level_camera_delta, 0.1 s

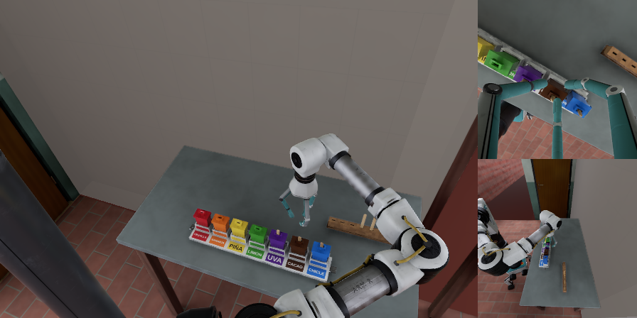R 125 953 676, -3 100 1, 94 3 -35, 31, tips 0 -26 200, 18 10 199, -18 10 199. Base. Camera 1131, -6 70 71, 100 8 0

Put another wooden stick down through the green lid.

R569497512499500499499t500504500i501500500m499500500 B500500500
